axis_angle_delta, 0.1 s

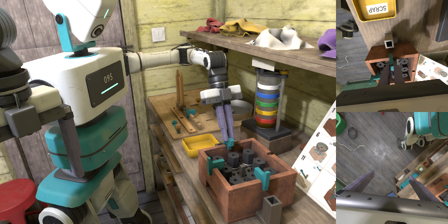R 240 -400 1137, 0 0 -100, 34 94 0, 128. L 506 98 991, 22 -35 -91, 84 54 -1, 11. Base. Camera 557 -632 1403, -30 87 -40, 95 30 -7

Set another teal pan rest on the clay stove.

right position: 0.0 0.0 0.0
left position: 0.0 0.0 -0.5; gripper: 0.0
base: 0.0 0.0 0.0
